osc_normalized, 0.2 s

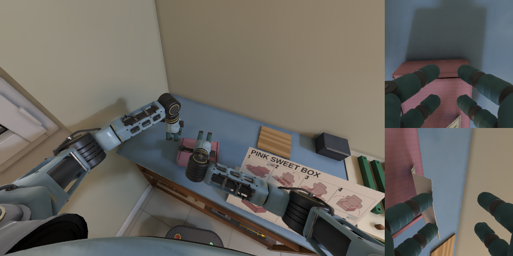R 498 11 184, 83 -6 -56, 55 -4 83, 44, tips 19 -24 130, 19 37 132, -19 37 132, -19 -20 131. L 531 158 152, 6 0 -100, 100 -3 6, 17, tips 19 16 131, 19 -17 131, -19 -17 131, -19 17 131. Base. Head 9 52. Camera 129 12 745, 61 9 -79, 15 -99 0

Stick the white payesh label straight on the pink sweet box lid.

[-0.103, 0.003, -0.110, 0.000, 0.000, 0.000, 0.20, 0.000, 0.000, 0.000, 0.000, 0.000, 0.000, 0.000, 0.000, 0.000, 0.000, 0.000, 0.000, 0.000, 0.000, 0.000, 0.000, 0.000, 0.000, 0.69, 0.000, 0.000, 0.000, 0.000, 0.000, 0.000, 0.000, 0.000, 0.000, 0.000, 0.000, 0.000, 0.000, 0.000, 0.000, 0.000, 0.000]
